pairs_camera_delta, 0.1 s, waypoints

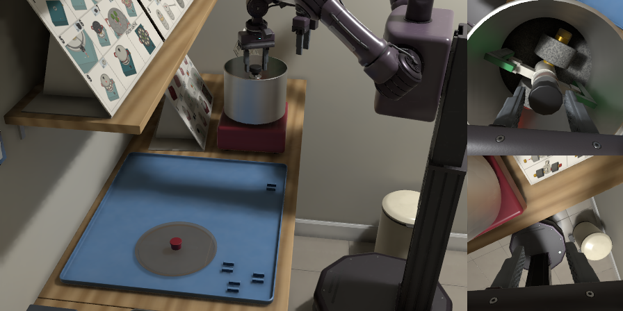R 241 -374 1988, -1 85 52, 48 -46 75, 52. L 73 -291 1880, 0 85 52, -97 13 -21, 49. Base. Camera 1008, 1 -85 -52

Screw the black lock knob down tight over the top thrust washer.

R: position x=+0 y=+0 z=+0 rotation rx=+0.2 ry=-0.1 rz=+0.0 | L: position x=+0 y=-1 z=+0 rotation rx=+0.1 ry=-19.8 rz=-12.2 grip=+1 | base forward=+0 left=+0 turn_left=+0.0
